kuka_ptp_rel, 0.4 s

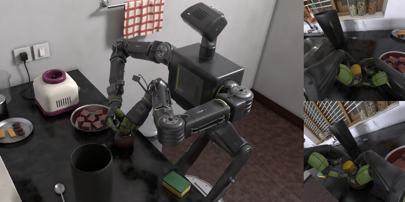R joints 35 74 -67 129 -80 6 -146, 356 -100 929, -14 91 -40, 99 16 1, 21, tips 16 22 124, 16 72 125, 6 45 63, -10 43 56, -22 42 51. L joints 88 1 -95 124 45 -109 156, 355 -90 960, 23 -40 -89, -88 -48 -1, 30, tips 15 -15 124, 15 -78 125, 7 -43 74, -10 -40 66, -21 -39 59. Torso joints 400. Camera 943 838 1870, -50 -64 -58, -81 58 6

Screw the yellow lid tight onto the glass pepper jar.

R: PTP_REL {A1 -0.08, A2 0.01, A3 0.08, A4 -0.01, A5 0.13, A6 0.02, A7 -0.14}
R: GRIP(6.1)
L: PTP_REL {A1 -0.13, A2 -0.17, A3 0.37, A4 -0.26, A5 0.51, A6 -0.43, A7 0.43}
L: GRIP(30.5)
